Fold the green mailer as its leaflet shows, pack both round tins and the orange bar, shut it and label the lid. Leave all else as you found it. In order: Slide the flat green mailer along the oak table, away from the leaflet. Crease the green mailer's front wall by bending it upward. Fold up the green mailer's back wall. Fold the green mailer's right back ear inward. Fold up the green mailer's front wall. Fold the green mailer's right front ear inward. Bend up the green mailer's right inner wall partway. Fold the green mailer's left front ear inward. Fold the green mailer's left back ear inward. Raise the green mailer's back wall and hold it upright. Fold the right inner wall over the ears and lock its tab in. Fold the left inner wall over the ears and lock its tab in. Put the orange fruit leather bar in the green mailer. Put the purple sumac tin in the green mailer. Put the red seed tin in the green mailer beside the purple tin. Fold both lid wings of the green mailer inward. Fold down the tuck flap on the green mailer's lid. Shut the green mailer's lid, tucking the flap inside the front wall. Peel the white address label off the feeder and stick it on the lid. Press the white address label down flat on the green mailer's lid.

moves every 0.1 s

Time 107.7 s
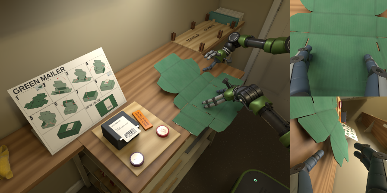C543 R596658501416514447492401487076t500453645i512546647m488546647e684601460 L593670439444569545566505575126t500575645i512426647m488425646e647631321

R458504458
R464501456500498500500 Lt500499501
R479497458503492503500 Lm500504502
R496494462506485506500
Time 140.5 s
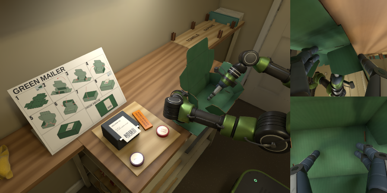C543 R598665447477594525565496575092t500441645i512551646m488549647e700628412 L564666424569561540462483591099t500559645i512442646m488443647e606618344

R511434503501499501500t500505500
R525441508502498502500t500506501m500502499
R540454513503497503500 Li500501501
R553470518504496504500
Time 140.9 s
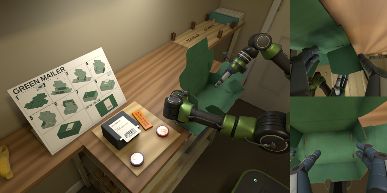C543 R604645449474593527564496577089t500446645i512552647m488552647e700628413 L564666424569561540462483591099t500558646i512442647m488443647e606618344

R561483521505496505500t500501500
R565490522505495506500
R566493523506495506500 Li500502500
R566496525506494507500 L501509498504500502500
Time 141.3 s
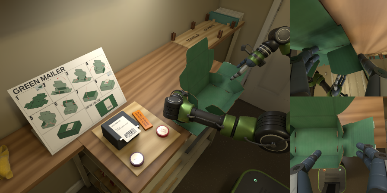C543 R624641456467589530560496580089t500447645i512552647m488552647e714630408 L564666424569561540462483591099t500558646i512442647m488443647e606618344

R563503528508492509500
R558513534510490512500 Li500502501
R553522538513488514500
R548529541514486516500
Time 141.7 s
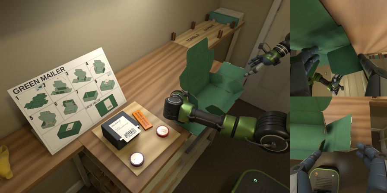C543 R642642465455583534554495584089t500447645i512552647m488552647e725631398 L564666424569560540462483591099t500558646i512442646m488443647e606618344

R541532540515484514500 Lt500497500
R532533535517482510500
R520532529519482504500
R509530525520482500500 Li500503502
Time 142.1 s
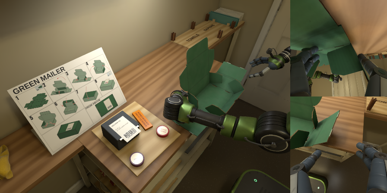C543 R655653479436568537537485592089t500447645i512552647m488552647e724630395 L564666424569560540462483591099t500558645i512442646m488443647e606617344

R495523523519485499500
R482513524515491501500
R473501522509497504500
R471490516501503506500
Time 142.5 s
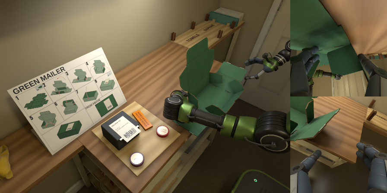C543 R652659487431560540525469592089t500447645i512552647m488552647e722631400 L564666424569560540462483591099t500558645i512442647m488443647e605617344

R474481506494508508500
R478475494487512508500
R482473485482515509500 Lt500498501
R484473479480516509500
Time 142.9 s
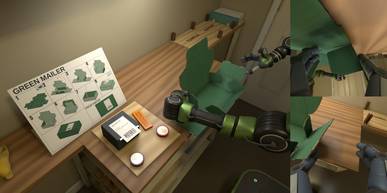C543 R644652487430559541538481591089t500447645i512552647m488552647e722631401 L564666424569560540462483591099t500558645i512442647m488443647e605617344

R483477474479516509500 Li500504501
R481481470479517509500
R478487466479517508500
R476491463479517508500
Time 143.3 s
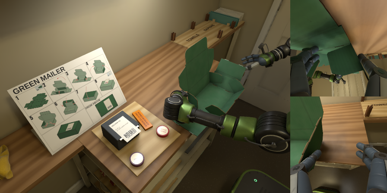C543 R639646480432561541553503585089t500447645i512552647m488552647e725630396 L564666424569560540462483591099t500559646i512442647m488443647e606618344

R476495462477517508500
R478500463474516507500
R484503467469514506500 L501508498505502504500
R492507472463512504500 L501507498506502504500
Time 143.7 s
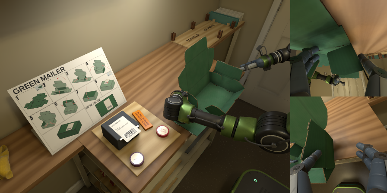C543 R631645467434567535568532567088t500447645i512552647m488552647e730630391 L564666424569560541462483591099t500559646i512442647m488443647e606618344

R498509476459510503500 L501507497508503505500t500497500
R501511478456508503500 L501506497509504506500
R502511478455508503500 L502506497510505506500
R502512479455508502500t500498500 L502506498510505506500
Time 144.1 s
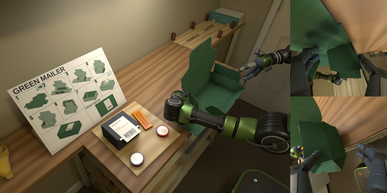C543 R631648459434574508571560537088t500448645i512552647m488552647e729630391 L565666423569560542464478591098t500558646i512443647m488443647e606618343

R500512478457510504500 L502506498509505506500
R495513476460514508500
R489513478469516509500 Li500502501
R483511484480515508500
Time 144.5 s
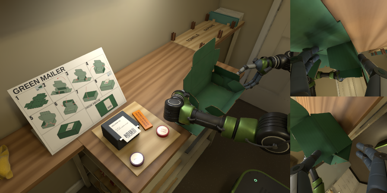C543 R630651451427567485568573496089t500446645i512552647m488552647e731629388 L565665423568560542467474591098t500559645i512443647m488443647e606618343

R478508494
R476506502499503501500 Li500501501
R475504508502498497500
R475503510504495494500m500499500
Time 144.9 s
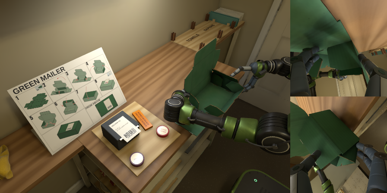C543 R624653451424563485565575486090t500446645i512552647m488554646e732629390 L565665423568560542468474591098t500559645i512444647m488443647e606618343

R475504508506495486500 Li500500501
R477505503508495474500t500501501m500497501
R484503498509493466500m500496501
R494498497510489461500i500498500m500495501 Li500499501
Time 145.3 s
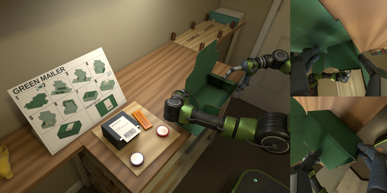C543 R617655452441579485581559495091t500447646i512554647m488555646e725631399 L565665423568560542468474591098t500559645i512444647m488443647e606618343

R503495499511482464500t500502500m500496500
R505495504512474470500t500506500i500495501m500495501
R503498509513467479500t500510500i500493501m500494501 Li500498501
R498500513513461488500t500500499i500501500m500501500
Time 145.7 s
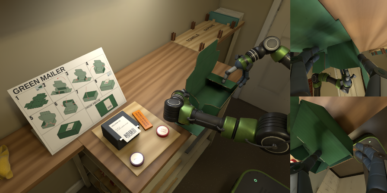C543 R619655452475596486593528523084t500449646i512550647m488550647e712630410 L565665423568560542468474591098t500558645i512444647m488443647e606618343

R493502515513458494500
R488502516513456498500t500495499i500504499 Lt500498501
R488502513511463500500t500497500 Li500497501
R491501508507476501500
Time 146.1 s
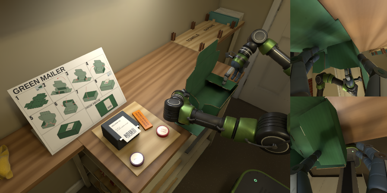C543 R616655457485598491574517565088t500447645i512552647m488552647e701627420 L565665423568560542468474591098t500558646i512444647m488443647e606618343

hold
R498501501501496500500t500499501 Li500497500
hold
Li500496500
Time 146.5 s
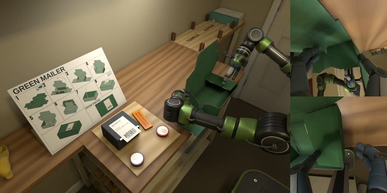C543 R615655459485599492566516573090t500445646i512552646m488552647e698626422 L565665423568560542468473591098t500558646i512444647m488443647e606618343

Rt500504500i500495500m500496500
R499502498 Li500496500
R498502497t500504500i500494500m500495500
R497502497501500500500t500505500i500494500m500495500 Lt500499500
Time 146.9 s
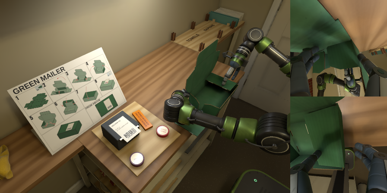C543 R615655458485599492566516573084t500447645i512548646m488549647e698626422 L565665423568560542468473591098t500558646i512444647m488443647e606618343

R497502497t500505500i500495500m500495500 Li500495500
R497502497500500501500t500505500i500495500m500495500
R497503497500500501500t500505500i500495500m500495500
R497503496500500501500t500506500i500495500m500495500 Lt500498500
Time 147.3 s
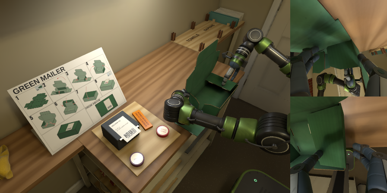C543 R614655457484598492565517574074t500452645i512542646m488543647e698626422 L565665423568560542468473591098t500559646i512443647m488443647e606618343

R497503496501500501500t500506500i500495500m500495500
R497502496501500501500t500506500i500495500m500495500 Li500494500
R497502497500500501500t500505500i500495500m500495500 Lt500499500
R497502497500500501500t500506500i500495500m500495500
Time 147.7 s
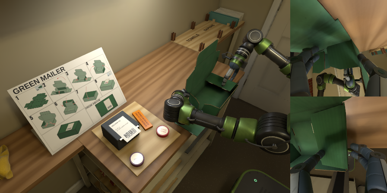C543 R613656456482598492564517575063t500457645i512536646m488538647e698626421 L565665423568560542468473591098t500558646i512443647m488443647e606618343

R497503497i500495500m500495500
R498507497504500498500t500505500i500495500m500495500
R498512498508501496500t500505500i500495500m500495500
R499515498510501494500t500505500i500501500m500495500 Li500493500
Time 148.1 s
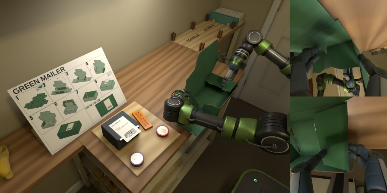C543 R612657456483598495563514576054t500461645i512532646m488533647e698626420 L565665423568560542468473591099t500559645i512443647m488443647e606618343

R500516499510501494500i500501500m500500499 Li500493499
R500515500507501495500t500505501m500501500 Lt500499500
R501513501505501496500t500503500i500497500m500496499
R502512502t500504500i500495500m500494500
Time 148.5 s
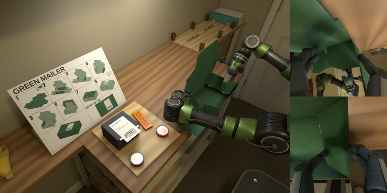C543 R613661456489599504564504577048t500467645i512533646m488532646e698626419 L565665423568560542468473591099t500559645i512443646m488443647e606618343

R502510503t500504499i500494499m500493499
R502510503i500495499 Li500493500
R503509503500501500500t500504500i500495500m500495500
R503509503499501501500m500496500 Li500492500
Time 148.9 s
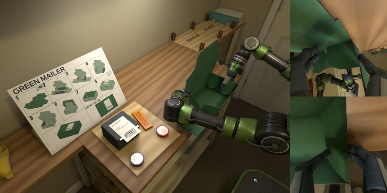C543 R613664457490599505564503577039t500471644i512527646m488526646e699626419 L565665423568560542468473591099t500559645i512443646m488443647e606618343

R503508503498501502500
R503508503499501501500
R503507503
R503505503
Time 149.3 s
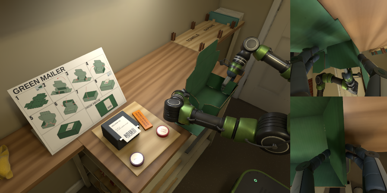C543 R614665458488599503564505577035t500472644i512524646m488524646e699627419 L565665423568560542468473591099t500559645i512443647m488443647e606618343

hold
R502503503500501500500 Li500491499
R502503502499501501500 Lt500498500
R502503502
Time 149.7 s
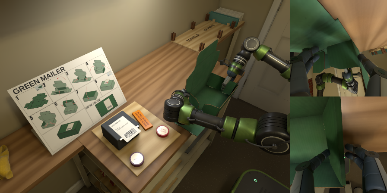C543 R614666458488599503564506577036t500470645i512524646m488523646e700627419 L565665423568560542468473591099t500559645i512443647m488443647e606618343

hold
hold
R500500500500500500500 L500500500500500500500i500491499
Li500490499
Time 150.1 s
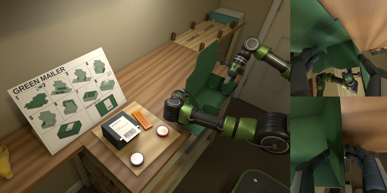C543 R614666458487599502564507577037t500470645i512524646m488523646e700627419 L565665423568560541468474591098t500559645i512443647m488443647e606618343

L500500500
hold
hold
Rt500505499i500497499m500497499 Lt500499501i500493499
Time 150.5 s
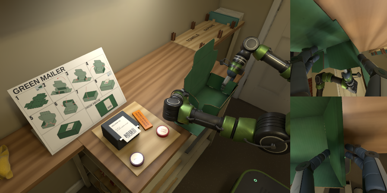C543 R614665458487599502563507577036t500471645i512524646m488523646e700627419 L564665423569560541468474591100t500558645i512440647m488443647e606618343

R502501501 Li500494498
R504502502500502499500m500497500 Li500496498
R506502502t500504500 Li500494498
R506501502499502501500t500504500i500499500m500498500 Lt500496500i500500501m500503500
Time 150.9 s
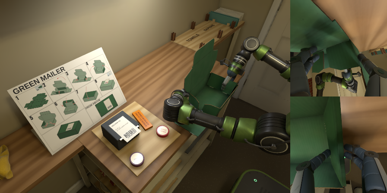C543 R615666458488599502564507576032t500472645i512522645m488521646e700627419 L564665423569560542468474591101t500559646i512439646m488443647e606618343

R505501502498501502500t500505500i500499500 Lt500493501i500504502m500505501
R503500502498501502500t500505499i500498500m500498500
R502500502t500506499i500498500m500498500
R502500501499500501500t500507499i500497500m500497500 Lt500496500i500503500m500501500
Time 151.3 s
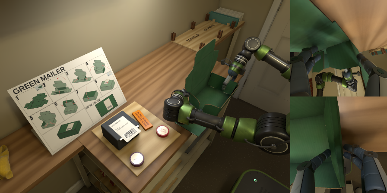C543 R616666459486599500565509575029t500473645i512520645m488519646e701627419 L565665423569560541468474591096t500556646i512440647m488447647e606618343

R502500501499500501500t500508498m500497499 Lt500497500
R502500502t500509498i500496499m500496499 Lt500498500i500502500m500499500
Rt500510498i500496499m500495499
R502499502499501501500t500510497i500496499m500495499 Lt500499500
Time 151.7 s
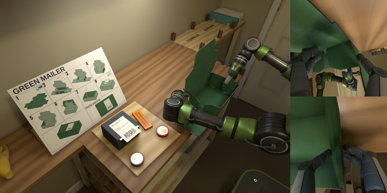C543 R616666459485599499565510576024t500476645i512517645m488517645e702627419 L565665423569560541468474591095t500556646i512441647m488447647e606618343

Rt500511497i500496499m500494499 Li500499500m500499499
Rt500512496i500495499m500493498 Lt500499500m500498499
Rt500513496i500495499m500493498 Lt500499500
Rt500513496i500494499m500492498
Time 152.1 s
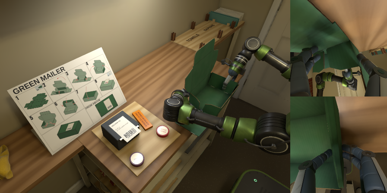C543 R616666459485599498565511575021t500477645i512515645m488515645e702627419 L565665423569560541468474591097t500557646i512441647m488445647e606618343

Rt500514495i500494498
Rt500515495i500493498m500491497 Lt500499500
Rt500516495m500490497
Rt500517494i500492497
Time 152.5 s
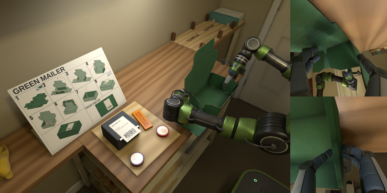C543 R616666459485599498565511575019t500478645i512514645m488514645e702627419 L565665423569560541468474591097t500558645i512441647m488445647e606618343

Rt500517494i500491497m500489496 Lt500499500
hold
R501499501499500501500t500518493i500490497m500487496
Rt500519492i500489496m500487495
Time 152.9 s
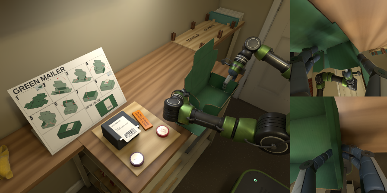C543 R616666460485599498565511575018t500479645i512513645m488514645e702627419 L565665423569560541468474591097t500558645i512441647m488445647e606618343

hold
Rt500521491i500489496m500486495
hold
Rt500523490i500488495m500485494
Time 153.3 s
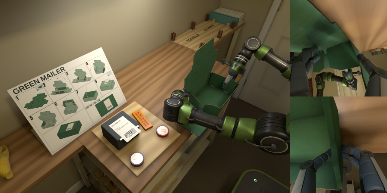C543 R616666460484599498565512575017t500479645i512512644m488513645e702627419 L565665423569560541468474591097t500558645i512441647m488445647e606618343

hold
hold
R502499500499500501500
hold
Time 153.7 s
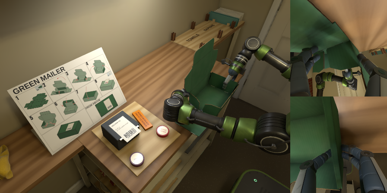C543 R616666460484599498565512575016t500480644i512512644m488513645e702627419 L565665423569560541468474591097t500558645i512441647m488445647e606618343

R502499500498500502500
R501499500498500502500
R501499500498500502500
R501499500498500502500
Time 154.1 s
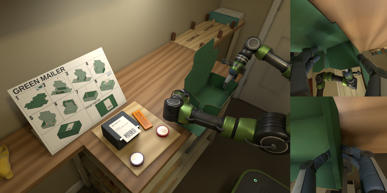C543 R616666460483598496565515575016t500480645i512512644m488513644e702627419 L565665423569560541468474591097t500558645i512441647m488445647e606618343

hold
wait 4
R502498500
R502498499
hold
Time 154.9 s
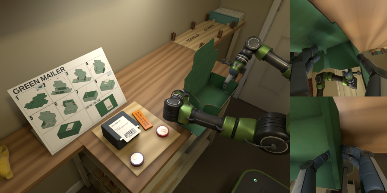C543 R616666460482598495564516575016t500479645i512512644m488513644e702627419 L565665423569560541468474591097t500558645i512441647m488445647e606618343

R502498499
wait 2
R501499500
hold
R501499500499500501500
R501499501498500502500
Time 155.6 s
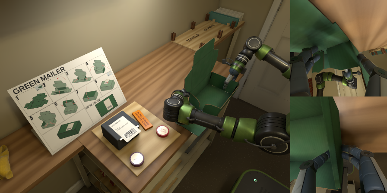C543 R617666459482598495565516575016t500479645i512512644m488512644e703627419 L565665423569560541468474591097t500558645i512441647m488445647e606618343

hold
R501499501498500502500
R501498500498500502500
R502498500497500502500
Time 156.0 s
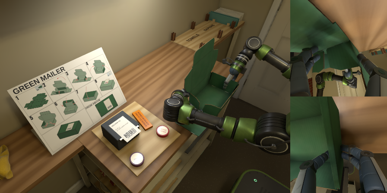C543 R617666460480598493564518575015t500479645i512512644m488512644e703627419 L565665423569560541468474591097t500558645i512441647m488445647e606618343

R502498500498500502500t500523489i500489496m500487495
hold
R501499500
hold
hold
